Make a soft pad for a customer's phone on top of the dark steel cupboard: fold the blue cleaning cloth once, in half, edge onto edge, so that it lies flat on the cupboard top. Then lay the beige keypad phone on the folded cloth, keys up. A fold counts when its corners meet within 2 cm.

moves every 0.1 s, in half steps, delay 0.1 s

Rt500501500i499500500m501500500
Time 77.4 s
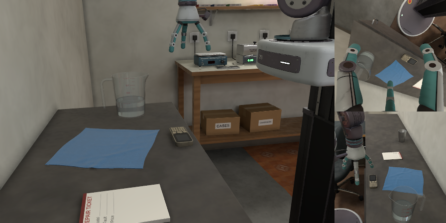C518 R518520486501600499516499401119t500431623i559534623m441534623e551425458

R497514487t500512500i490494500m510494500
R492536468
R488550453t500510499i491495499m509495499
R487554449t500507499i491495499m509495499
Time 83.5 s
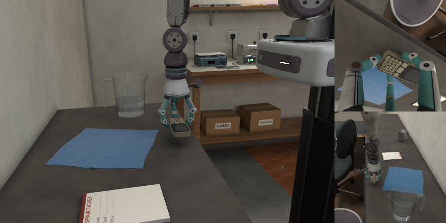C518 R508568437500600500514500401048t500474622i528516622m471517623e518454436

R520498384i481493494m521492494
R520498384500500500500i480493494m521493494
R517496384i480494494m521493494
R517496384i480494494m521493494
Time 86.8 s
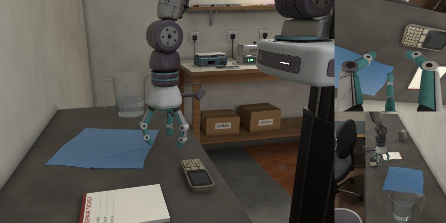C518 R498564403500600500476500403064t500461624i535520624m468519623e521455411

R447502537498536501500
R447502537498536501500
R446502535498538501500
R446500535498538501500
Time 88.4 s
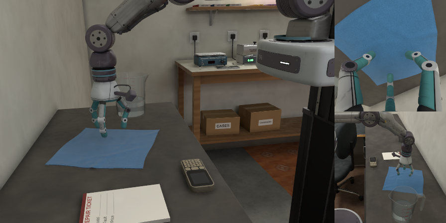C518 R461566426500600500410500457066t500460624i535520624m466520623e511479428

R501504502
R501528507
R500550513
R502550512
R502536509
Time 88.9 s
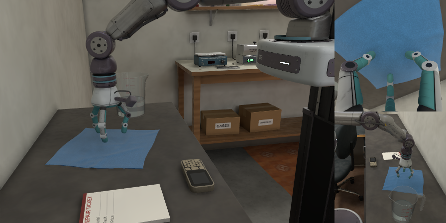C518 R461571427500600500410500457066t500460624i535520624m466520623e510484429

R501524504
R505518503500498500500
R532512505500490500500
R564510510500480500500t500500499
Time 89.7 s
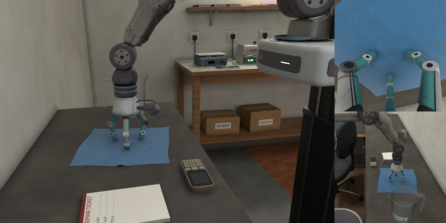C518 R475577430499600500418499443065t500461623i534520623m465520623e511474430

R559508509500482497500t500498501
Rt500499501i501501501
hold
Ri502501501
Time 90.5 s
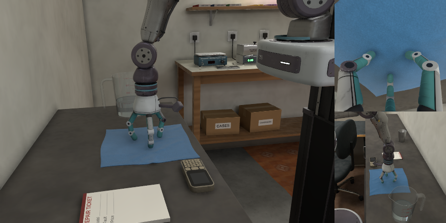C518 R487576431500600500426500433067t500460623i535520623m465520623e513468431

R496464501500504500500t500505500i496498500m504498500
R483470498500512500500t500512500i490494500m510494500
R468478495498520501500t500512500i490494500m510494500
R459488494500524500500t500513500i489494500m511494500
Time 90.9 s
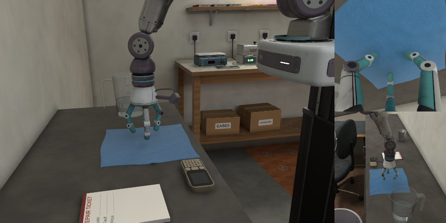C518 R484570431500600500422500437054t500467624i530517624m471517623e514464431

R457494494500526500500t500512500i489494500m511494500
R455496495500526500500t500506500i493496500m505497500
R457496494498526501500t500505500i494497500m505497500
R457496494500526503500t500504498i496498498m504498498
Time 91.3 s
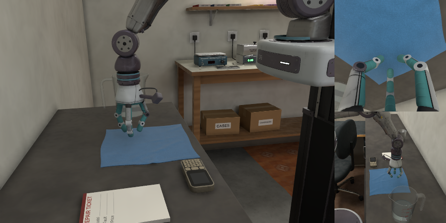C518 R475569430501600500412501453030t500479624i519511624m481511623e513468430

R457496494498526501500t500509497i490494496m510494496
R457498494500526500500t500501500i499499500m501499500
R457498494500526500500t500498501
R457496494498526501500
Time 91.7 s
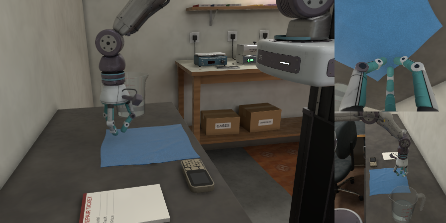C518 R464569428501600500404501473020t500483623i515508623m485508622e511478429

R458496495500524503500
R472498497500516503500
hold
hold
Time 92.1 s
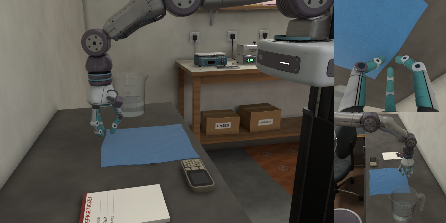C518 R458568427500600500401500484023t500482623i516509623m484509623e510486428

R501498502500500500500
hold
hold
hold
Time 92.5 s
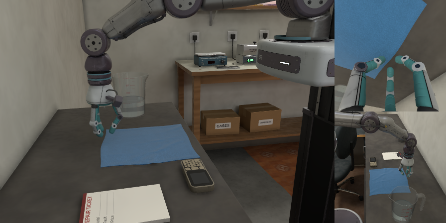C518 R458568427500600500401500484023t500482623i516509623m484509623e510487428

hold
hold
R504498502
hold
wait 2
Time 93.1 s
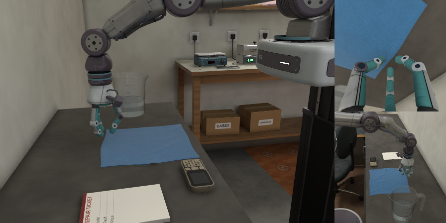C518 R458568427500600500401500484023t500482623i516509623m484509623e510486428

R502522506500500503500
R500540510499502506500
R502540509
R501528504
R500518503
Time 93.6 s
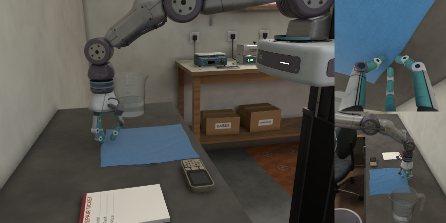C518 R458574428498600500401498485023t500482623i516509623m484509623e510490429

R501514502
R501508502
hold
Rt500499501
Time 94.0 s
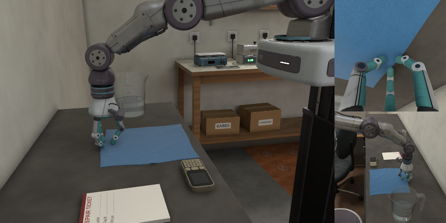C518 R458577428498600500401498485023t500482623i516509623m484509623e511494429

Rt500503501i496498500m504498500
hold
Rt500504500i496498500m504498500
Rt500504500i496498500m504498500
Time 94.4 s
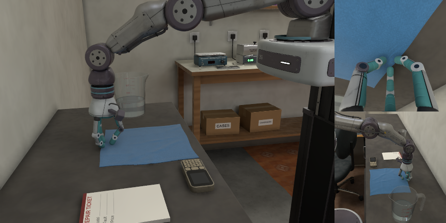C518 R458577428498600500401498485017t500485623i513508623m486508623e511494429

Rt500504500i496498500m504498500
Rt500503501m504498501
Rt500503501i497498501m503498501
Rt500503501i497498501m504498501
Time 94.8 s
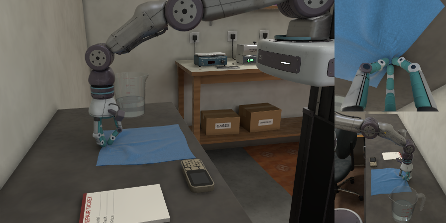C518 R458577428497600500401498485007t500491622i509505623m491505623e511494429

Rt500504500i496498500m504498500
Rt500505500i495497500m505497500
Ri494497499m501499499
Rt500502499i497498499m503498499
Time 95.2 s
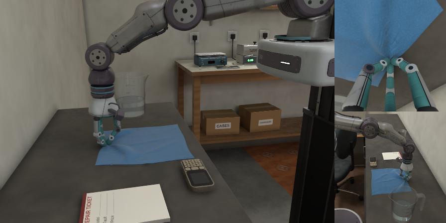C518 R458577428497600500401497485003t500493624i507504624m493504624e511494429

Rt500508496i491495495m510494495
Rt500512494i486492491m515491491
R504504502t500515492i482490488m519489488
R510486503500500497500
R517462505
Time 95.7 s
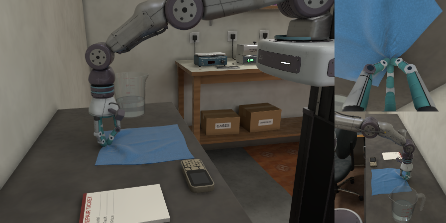C518 R458576428498600500401498485001t500493624i506504624m493504624e511493429

R529442508500500497500
R545434508
R559436509500500497500
R571440512
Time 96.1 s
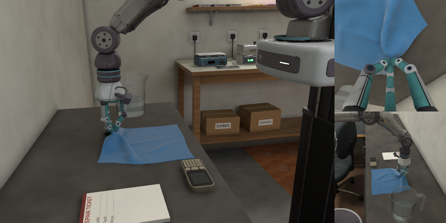C518 R465565429499600500401499485001t500493624i506504624m494504624e511476430

R580452513
R584468515
R584488515
R581506515
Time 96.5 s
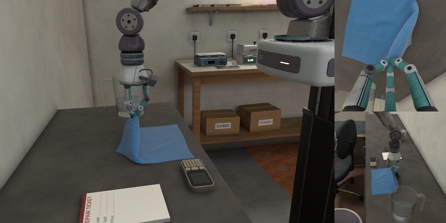C518 R481556431499600500401499485001t500493624i506504624m494504624e517456431

R572522514
R560528511
R536520507
hold
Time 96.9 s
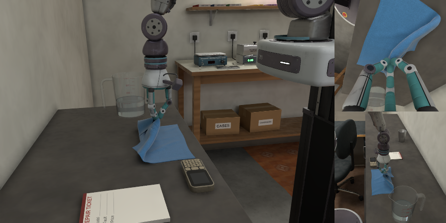C518 R494561433500600500401500485001t500493624i506504624m494504624e519451432

hold
R501500502
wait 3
R516514500t500522485i475485478m526485478
R532528498t500530476i466481463m534480463
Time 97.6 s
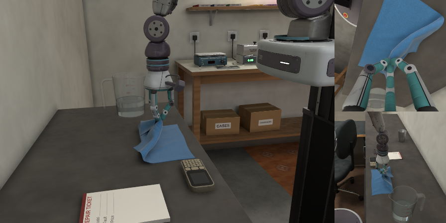C518 R495561433500600500401500485001t500493624i506504624m494504624e519452433

R534534498t500531475i465480461m535480461
R530532499t500531475m534480461
R526532500
R521530501m533481462
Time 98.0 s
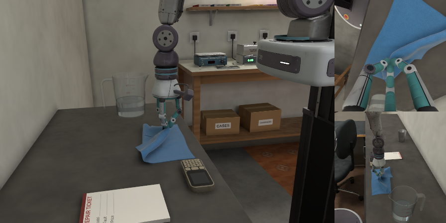C518 R501567433500600500401500485000t500493624i506503624m495503624e517455432

R511518501t500522483i474485474m526485474
R504506502t500504494i493496492m506496492
Rt500490499i509505499m491505499
Rt500488500i512507500m488507500
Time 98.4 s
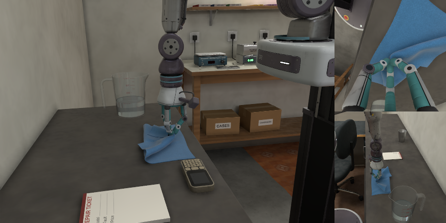C518 R503572433500600500401500485000t500492623i505503623m495503623e516458432

Rt500488501i515509503m488507501
R501500502t500495501i507504502m494504502
Rm498501501
R500496503500498500500t500494500i506503500m494503500
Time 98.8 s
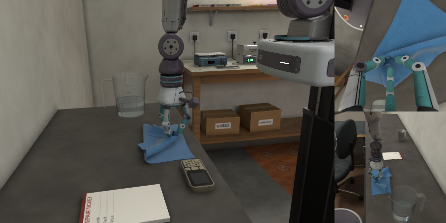C518 R503572433500600500401500485025t500480623i517510623m483510623e516458432

R491482507500490500500t500482500i516509500m484509500
R477470513500482500500t500474500i523513500m477513500
R472470517500474500500m481511500
R471476518500468500500
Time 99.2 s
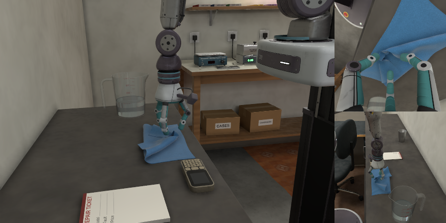C518 R501569434500600500402500479055t500464624i529517624m471517624e517456433

R472486517500466500500
R473494514500466500500
R474500513500468500500
R476502514500468500500
